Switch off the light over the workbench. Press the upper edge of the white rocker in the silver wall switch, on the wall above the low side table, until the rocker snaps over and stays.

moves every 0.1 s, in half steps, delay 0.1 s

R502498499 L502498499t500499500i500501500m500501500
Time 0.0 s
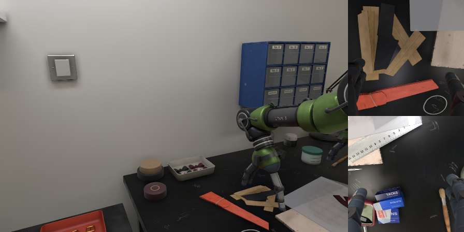C515 R667605455500600500460500592126t500425646i512574647m488574647e693517398 L566605411500600500540500409126t500575645i512426647m488426647e592517353

L494488505505498504500t500491500i500509500m500509500
L480468517511496509500t500488500i500512500m500512500
L461446528519492516500t500489500i500511500m500511500
L444428536526488523500t500489500i500511500m500511500
L428416537532486526500t500489500i500511500m500511500
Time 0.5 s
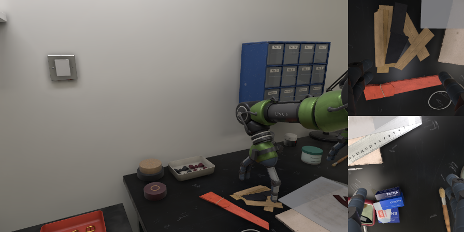C515 R668605455500600500460500592126t500425646i512574647m488574647e693517398 L561598415492599509543512411103t500561646i512440647m488440647e593518350

R499500498 L417408536536486529500t500489500i500511500m500511500
L407406533536486529500t500489500i500511500m500511500
L402408529536486529500t500489500i500511500m500511500
L398410522536486529500t500489500i500511500m500511500
L395412519533486528500t500489500i500511500m500511500
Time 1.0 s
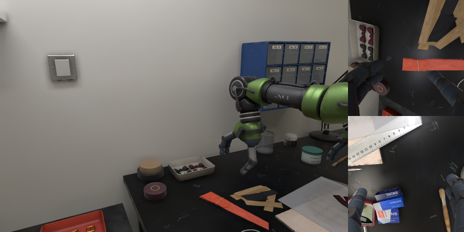C515 R667605455500600500460500592126t500425646i512574647m488574647e693517398 L541579423471590532547542423069t500544646i512457647m488457647e595518346

L392414514533486528500t500489500i500512500m500512500
L389416514532486526500t500488500i500512500m500512500
L388418509532488526500t500488500i500512500m500512500
L387418508530488525500t500491500
L385420505528488524500t500492498i500506499m500506499
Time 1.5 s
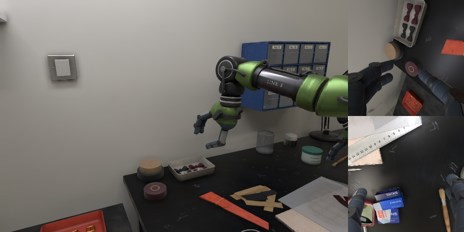C515 R667605455500600500460500592126t500425646i512574647m488574647e693517398 L517561426452574547543567440036t500527646i512474647m488474647e594518347

L385422505528488524500t500496500i500504500m500504500
L382424504526488523500t500493498i500505499m500505499
L382426501526488523500t500486496i500511497m500511497
L380426501525490521500t500497499i500503499m500503499
L381428500524490520500t500504502i500499501m500499501
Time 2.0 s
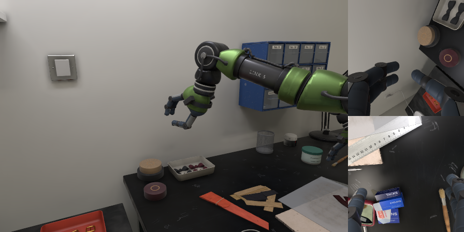C515 R667605455500600500460500592126t500425646i512574647m488574647e693517398 L491544428437554555535584458014t500514643i512483645m488483645e587517352

L381430500523490518500
L380430501521490519500
L378432502520492518500
L377432500519492516500
L377434500518492514500
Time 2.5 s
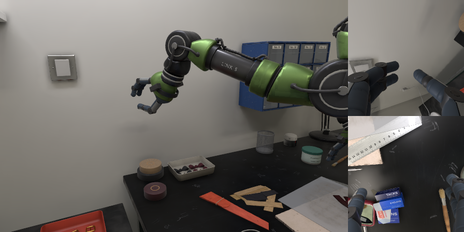C515 R667605455500600500460500592126t500425646i512574647m488574647e693517398 L465530429428537558526593474024t500521646i512480647m488480647e573514359

L376434503515492514500
L376436506514494512500
L375436509513494511500
L378440512511496509500
L385446515509496509500
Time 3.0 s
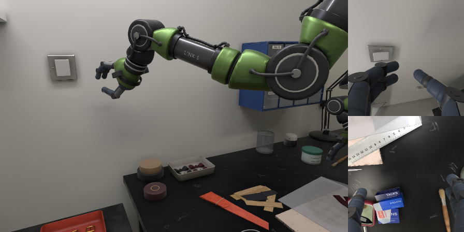C515 R667605455500600500460500592126t500425646i512574647m488574647e693517398 L437516430422525558519597485024t500521646i512480647m488480647e553506365

L401456517506498505500
L422466519
L449476515501498502500
L476486508
L494492502
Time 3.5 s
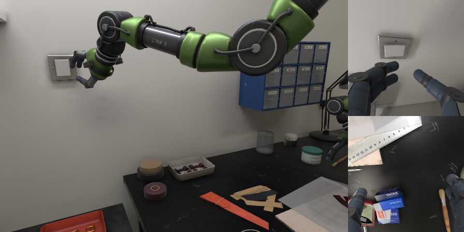C515 R667605455500600500460500592126t500425646i512574647m488574647e693517398 L421510434421521558517598487024t500521646i512480647m488480647e540496370

hold
hold
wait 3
L504496499
L506494498
hold
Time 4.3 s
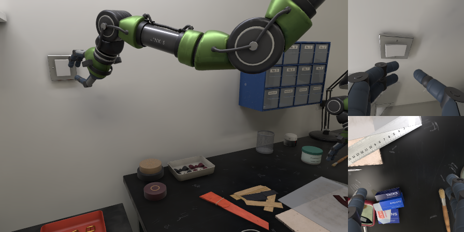C515 R667605455500600500460500592126t500425646i512574647m488574647e693517398 L421510434421521558517598487024t500521646i512480647m488480647e540496370

hold
hold
L477494509
L451490521
L428486530
L421486535
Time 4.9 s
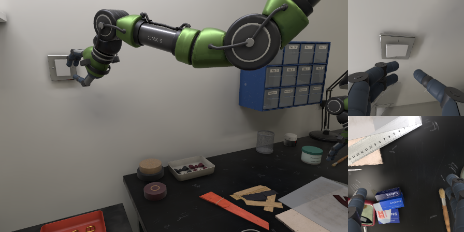C515 R667605455500600500460500592126t500425646i512574647m488574647e693517398 L416509436421521558517598488024t500521646i512480647m488480647e534490372

L434488535
L453490534
L474492532
L486494528
L493494525
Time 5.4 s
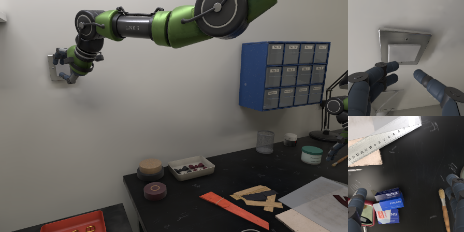C515 R667605455500600500460500592126t500425646i512574647m488574647e693517398 L403508444421521558517598488024t500521646i512480647m488480647e524476378

L495496521
L496496518
L496498518i500497501
L497500517i500496502
Li500494503
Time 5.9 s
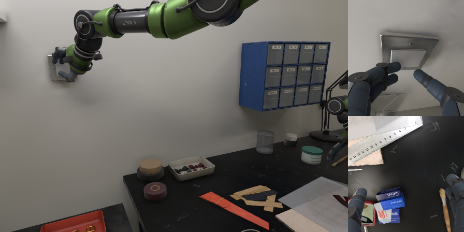C515 R667605455500600500460500591126t500425646i512574647m488574647e693517398 L402507446421520558517598488023t500521646i512483645m488480647e521470380

L501502512
Li500494504
Li500494504
Li500493504
L510502497t500509500i500483504m500491500
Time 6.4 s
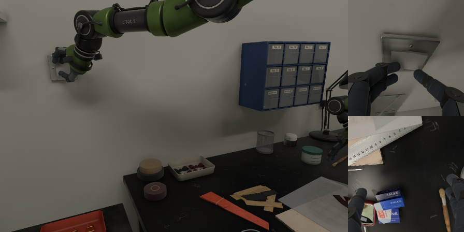C515 R667605455500600500460500592126t500425646i512574647m488574647e693517398 L402507447421520558517598488023t500521646i512483645m488480647e521470380

L526502474t500515500i500473503m500484500
L551500448i500470502m500486500
L579494425i500476500
R505498496 L603492413i500499499
L612492409i500509499
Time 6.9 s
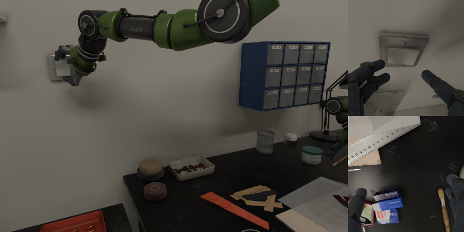C515 R667606456500600500460500592126t500425646i512574647m488574647e693517398 L410508440421522558517598487060t500536646i512453648m488465647e533489373

L606494418i500511499
L592498433
L567498456
L539500479
Li500501500
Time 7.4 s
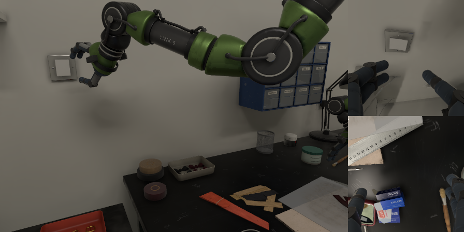C515 R667605455500600500460500591126t500425646i512574647m488574647e693517398 L429507425421521557517598487055t500536646i512464647m488465647e548503364

R502500499
hold
hold
hold
hold
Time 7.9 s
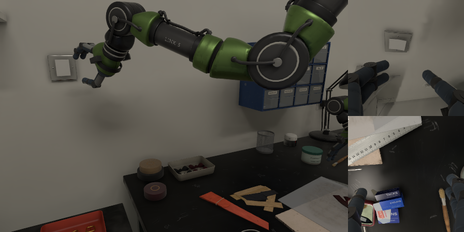C515 R667605455500600500460500592126t500425646i512574647m488574647e693517398 L430507424421521558517598487055t500536646i512464647m488465647e548503364

hold
hold
hold
hold
hold
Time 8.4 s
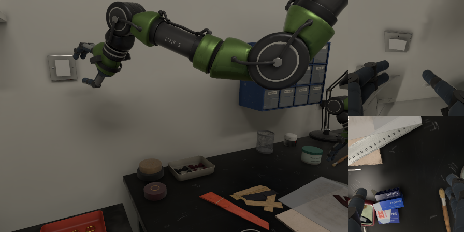C515 R667605455500600500460500592126t500425646i512574647m488574647e693517398 L430507425421521558517598487055t500536646i512464647m488465647e548503364

hold
hold
hold
hold
hold
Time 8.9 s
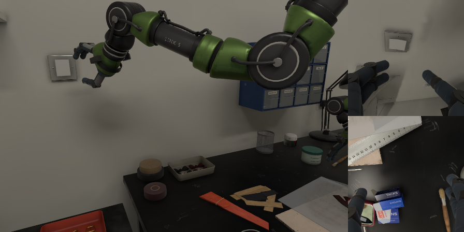C515 R667605455500600500460500592126t500425646i512574647m488574647e693517398 L430507424421521558517598487055t500536646i512464647m488465647e548503364

done
